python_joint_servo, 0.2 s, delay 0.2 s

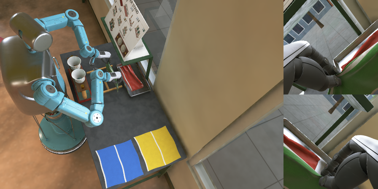R joints 51 33 -63 119 9 -86 67, 508 -116 162, 26 0 -97, 97 0 26, 0, tips 15 28 124, 20 40 122, 5 40 122. L joints 83 28 -101 116 21 -85 98, 498 69 157, 26 0 -97, -97 0 -26, 0, tips 16 -38 125, 22 -50 126, 4 -46 125. Torso joints 358. Base. Camera 193 -934 1500, 28 42 -86, 92 -39 10
right.servo_j([0.893, 0.580, -1.100, 2.078, 0.158, -1.509, 1.166])
right.gripper.move(0.000)
right.move_thumb(0.015, 0.028, 0.124)
right.move_index(0.020, 0.040, 0.122)
right.move_middle(0.005, 0.040, 0.122)
left.servo_j([1.447, 0.486, -1.756, 2.029, 0.363, -1.478, 1.713])
left.gripper.move(0.000)
left.move_thumb(0.016, -0.038, 0.125)
left.move_index(0.022, -0.050, 0.126)
left.move_middle(0.004, -0.046, 0.125)
torso.move(0.358)
base.move(0.000, 0.000, 0.000)

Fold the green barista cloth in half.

right.servo_j([0.892, 0.581, -1.100, 2.078, 0.158, -1.506, 1.166])
right.move_thumb(0.018, 0.053, 0.115)
right.move_index(0.018, 0.028, 0.115)
right.move_middle(0.005, 0.037, 0.120)
left.servo_j([1.448, 0.484, -1.756, 2.027, 0.364, -1.480, 1.713])
left.move_thumb(0.019, -0.071, 0.111)
left.move_index(0.019, -0.030, 0.116)
left.move_middle(0.005, -0.036, 0.120)
base.move(0.000, -0.001, 0.000)
